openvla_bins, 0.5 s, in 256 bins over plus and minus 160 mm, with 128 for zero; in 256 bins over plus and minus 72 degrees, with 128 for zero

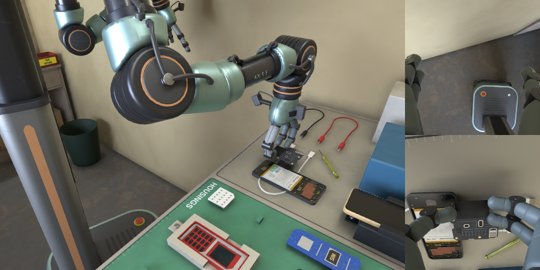R 185 39 664, 1 86 51, 65 -40 65, 36, tips 0 -28 129, 12 26 130, -12 26 131. L -98 -358 1064, 31 69 65, 54 44 -72, 126, tips 0 75 145, 12 -74 147, -12 -74 147. Base. Camera 398, 0 -86 -51

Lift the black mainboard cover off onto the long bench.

118 108 183 128 126 127 43 128 128 128 128 128 128 128 128 128 128 128 128 128 128 128 255 128 128 128 128 128 128 128 128 128 128 128 128
